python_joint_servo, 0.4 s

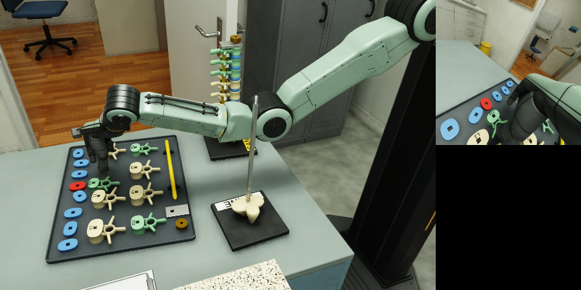R joints 6 50 59 -31 -86 68, 838 -168 82, 17 5 -98, 27 -96 0, 33, tips 20 18 149, 20 89 150, 8 52 89, -14 49 80. Torso joints 523. Base. Camera 766 610 686, -26 -75 -60, -95 32 0
arm.servo_j([0.099, 0.874, 1.037, -0.536, -1.503, 1.180])
arm.gripper.move(0.033)
arm.move_thumb(0.020, 0.018, 0.149)
arm.move_index(0.020, 0.089, 0.150)
arm.move_middle(0.008, 0.052, 0.089)
arm.move_ring(-0.014, 0.049, 0.080)
torso.move(0.523)
base.move(0.000, 0.000, 0.000)

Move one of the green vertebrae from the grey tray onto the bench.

arm.servo_j([0.092, 0.906, 0.938, -0.541, -1.448, 1.220])
arm.gripper.move(0.027)
arm.move_thumb(0.020, 0.022, 0.149)
arm.move_index(0.020, 0.087, 0.150)
arm.move_ring(-0.014, 0.048, 0.079)
